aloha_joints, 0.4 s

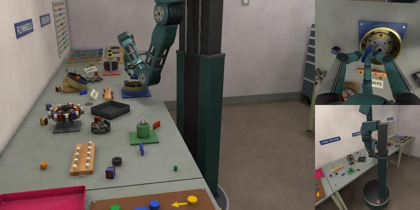R joints 88 19 118 -40 -104 -144, 8 -404 883, -10 -7 -99, 82 55 -13, 3, tips 0 -16 153, 6 4 152, -6 4 152. Torso joints 611. Base. Camera 965 1040 1321, -58 -74 -34, -78 62 -2
[1.541, 0.337, 2.060, -0.693, -1.808, -2.513, 0.02, 0.000, -0.016, 0.153, 0.006, 0.004, 0.152, -0.006, 0.004, 0.152, 0.611, 0.000, 0.000, 0.000]

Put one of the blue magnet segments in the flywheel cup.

[1.588, 0.310, 2.075, -0.707, -1.798, -2.497, 0.00, 0.000, -0.005, 0.149, -0.004, -0.002, 0.145, 0.004, -0.002, 0.145, 0.611, 0.000, 0.000, 0.000]
